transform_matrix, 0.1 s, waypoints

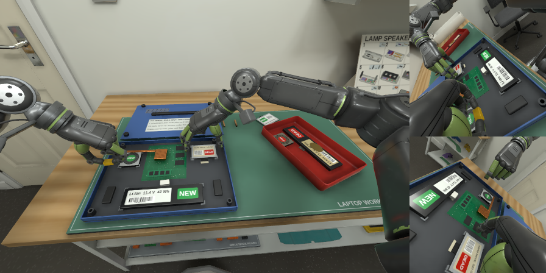R 457 -49 834, 0 0 -100, 5 100 0, 88, tips 15 -4 124, 23 98 125, 7 98 126, -10 41 66, -22 39 59. L 405 204 854, 0 -1 -100, 5 100 -1, 10, tips 18 -29 107, 18 -63 109, 6 -45 63, -10 -43 55, -22 -42 50. Base. Head -7 43. Camera 104 -9 1205, 72 -9 -68, -12 -99 0
right matrix: -0.999 0.049 0.004 0.457 0.049 0.999 -0.001 -0.049 -0.004 -0.001 -1.000 0.834; gripper: 0.088; thumb: 0.015 -0.004 0.124; index: 0.023 0.098 0.125; middle: 0.007 0.098 0.126; ring: -0.010 0.041 0.066; little: -0.022 0.039 0.059
left matrix: -0.999 0.046 0.005 0.405 0.046 0.999 -0.010 0.204 -0.005 -0.010 -1.000 0.854; gripper: 0.010; thumb: 0.018 -0.029 0.107; index: 0.018 -0.063 0.109; middle: 0.006 -0.045 0.063; ring: -0.010 -0.043 0.055; little: -0.022 -0.042 0.050
base: 0.000 0.000 0.000
head: -0.124 0.751

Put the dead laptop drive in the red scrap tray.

right matrix: -0.999 0.049 0.004 0.456 0.049 0.999 0.000 -0.051 -0.004 0.000 -1.000 0.815; gripper: 0.089; thumb: 0.015 -0.005 0.124; middle: 0.007 0.099 0.126; ring: -0.010 0.041 0.065; little: -0.021 0.039 0.059
left matrix: -0.998 0.056 0.002 0.406 0.056 0.998 -0.005 0.204 -0.002 -0.005 -1.000 0.853; gripper: 0.000; thumb: 0.018 -0.038 0.102; index: 0.020 -0.053 0.103; little: -0.022 -0.042 0.051
head: -0.133 0.747
